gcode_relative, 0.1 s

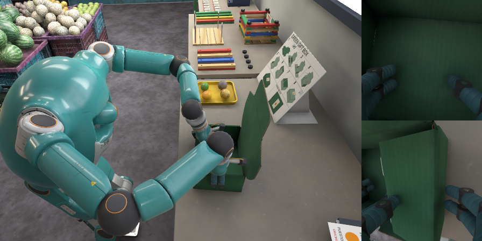R 560 -107 82, 1 40 -92, 2 -92 -40, 63, tips 0 -40 145, 12 41 147, -12 40 147. L 545 41 22, 36 7 -93, 6 -100 -5, 72, tips 0 45 145, 12 -44 146, -12 -44 146. Base. Camera 535 -711 790, -12 77 -63, 99 12 -4

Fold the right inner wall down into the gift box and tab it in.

T1 G91 G1 X1.0 Y0.7 Z-5.6 A-3.8 B-0.4 C0.1 S60.7
T1 M100 (thumb) 0.0 -3.0 0.0
T1 M100 (index) 0.0 -1.4 0.0
T1 M100 (middle) 0.0 -2.1 0.0
T2 G91 G1 X0.0 Y0.0 Z0.0 A0.0 B0.0 C0.0 S73.2
